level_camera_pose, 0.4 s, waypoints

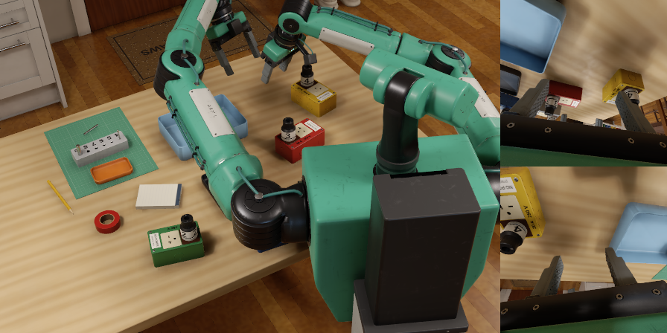R 6 1092 1553, -26 94 23, -68 -1 -73, 60. L -78 1097 1613, 37 87 -34, 68 0 74, 95. Base. Camera 1242, -4 67 74, 100 5 0
R501773638474594523432499427060 L481774653537587466568500574095 B500500500

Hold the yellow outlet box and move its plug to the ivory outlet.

R501773638475594523432500427060 L480774653537587467568499573095 B533470441
